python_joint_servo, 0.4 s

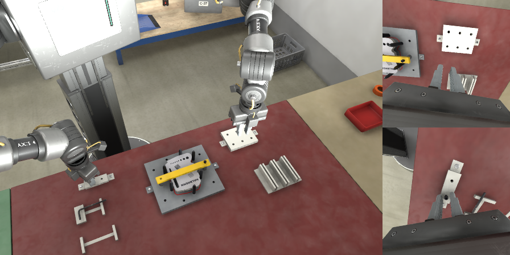R joints 84 28 -127 124 -58 -25 -104, 352 -218 28, -1 0 -100, 97 26 -1, 18. L joints 95 30 -113 83 -71 6 120, 582 275 141, 0 0 -100, 41 91 0, 18. Torso joints 858. Camera 914 -244 911, -47 40 -79, 63 78 2
right.servo_j([1.475, 0.483, -2.219, 2.168, -1.011, -0.437, -1.817])
right.gripper.move(0.018)
left.servo_j([1.656, 0.518, -1.963, 1.451, -1.231, 0.113, 2.086])
left.gripper.move(0.018)
torso.move(0.858)

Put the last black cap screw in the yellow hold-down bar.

right.servo_j([1.474, 0.484, -2.219, 2.165, -1.010, -0.436, -1.821])
right.gripper.move(0.000)
left.servo_j([1.656, 0.518, -1.964, 1.450, -1.231, 0.113, 2.085])
